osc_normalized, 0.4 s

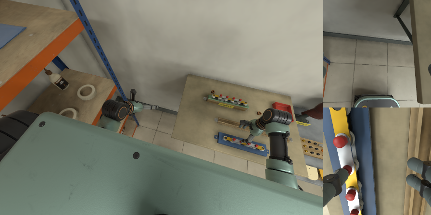R 433 -390 924, -3 0 -100, 100 0 -3, 74, tips 0 -46 146, 12 46 147, -12 45 146. L 392 205 1040, 60 -17 -78, -2 -98 20, 126, tips 0 75 145, 12 -74 147, -12 -74 147. Base. Camera 111 19 1632, 44 13 -89, 29 -96 0

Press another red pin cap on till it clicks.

[0.002, 0.165, 0.076, 0.002, 0.003, 0.000, -0.17, 0.000, 0.000, 0.000, 0.000, 0.000, 0.000, 0.000, 0.000, 0.000, 0.004, -0.007, 0.000, 0.000, 0.000, 0.000, -1.00, 0.000, 0.000, 0.000, 0.000, 0.000, 0.000, 0.000, 0.000, 0.000, 0.000, 0.000, 0.000]
